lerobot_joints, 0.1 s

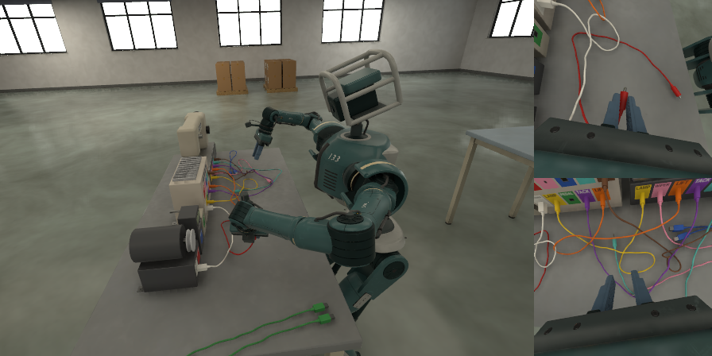R joints 95 96 -74 131 -86 86 26, 356 -371 171, 38 6 -92, 17 -99 0, 29. L joints 110 56 -116 109 -47 58 -68, 403 140 97, -15 -60 -79, -97 24 0, 12. Torso joints 345. Base. Camera 425 880 672, -9 -89 -45, -99 11 -3
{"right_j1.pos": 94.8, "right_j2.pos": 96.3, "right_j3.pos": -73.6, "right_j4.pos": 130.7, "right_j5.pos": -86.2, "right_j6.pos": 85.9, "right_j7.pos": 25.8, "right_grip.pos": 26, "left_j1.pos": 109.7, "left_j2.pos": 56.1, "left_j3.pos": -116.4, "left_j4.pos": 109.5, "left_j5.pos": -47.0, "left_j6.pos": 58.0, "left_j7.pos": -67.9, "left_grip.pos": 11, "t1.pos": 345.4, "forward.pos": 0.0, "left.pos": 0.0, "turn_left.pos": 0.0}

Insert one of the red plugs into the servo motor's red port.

{"right_j1.pos": 94.9, "right_j2.pos": 96.1, "right_j3.pos": -73.4, "right_j4.pos": 130.6, "right_j5.pos": -86.0, "right_j6.pos": 86.2, "right_j7.pos": 25.8, "right_grip.pos": 26, "left_j1.pos": 116.7, "left_j2.pos": 59.3, "left_j3.pos": -123.9, "left_j4.pos": 116.1, "left_j5.pos": -55.6, "left_j6.pos": 44.5, "left_j7.pos": -45.3, "left_grip.pos": 0, "t1.pos": 343.7, "forward.pos": 0.0, "left.pos": 0.0, "turn_left.pos": 0.0}
